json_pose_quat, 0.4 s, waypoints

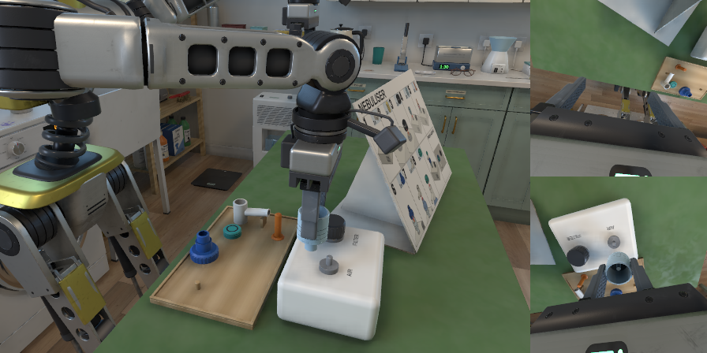R 565 -164 978, -1 0 -100, 0 -100 0, 41. L 441 268 1119, 0 0 -100, 0 -100 0, 110. Camera 638 -601 1251, -28 86 -43, 95 31 1
{"right": {"position": [0.565, -0.164, 0.978], "rotation": [0.002, -1.000, -0.001, 0.004], "gripper": 0.041}, "left": {"position": [0.441, 0.268, 1.119], "rotation": [0.001, -1.000, 0.000, 0.000], "gripper": 0.110}}

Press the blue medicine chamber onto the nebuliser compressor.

{"right": {"position": [0.592, -0.160, 0.976], "rotation": [0.000, -1.000, 0.000, -0.001], "gripper": 0.030}, "left": {"position": [0.441, 0.268, 1.118], "rotation": [0.000, -1.000, 0.000, 0.000]}}
